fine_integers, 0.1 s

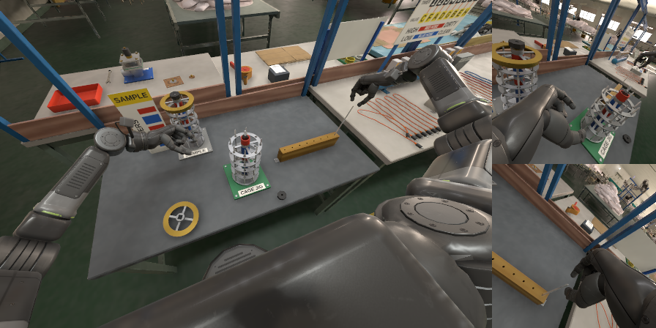R 465 -677 277, 5 1 -100, 99 9 5, 11, tips 15 28 124, 15 66 126, 6 44 74, -10 40 66, -22 39 59. L 499 14 242, -41 -71 -58, -87 50 0, 29, tips 15 -16 125, 15 -76 125, 6 -44 74, -10 -40 66, -21 -39 60. Base. Head -21 54. Camera 65 -29 685, 53 -21 -82, -36 -93 0
46504,-67702,27657,20922,22997,663,1138,1462,2824,12413,1511,6553,12561,613,4372,7377,-1010,3969,6643,-2166,3898,5945,49918,1401,24152,11287,-19441,5817,2874,1486,-1630,12459,1528,-7638,12509,611,-4369,7415,-964,-4035,6581,-2101,-3891,5973,0,0,0,-3668,9495

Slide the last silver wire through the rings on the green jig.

46560,-68070,27653,20920,22941,589,1119,1458,2844,12410,1432,6540,12551,605,4384,7400,-1013,3975,6643,-2143,3889,5948,49888,1425,24163,11282,-19437,5817,2873,1491,-1640,12460,1521,-7639,12506,611,-4372,7428,-967,-4042,6511,-2079,-3883,5976,-6,17,1,-3660,9492
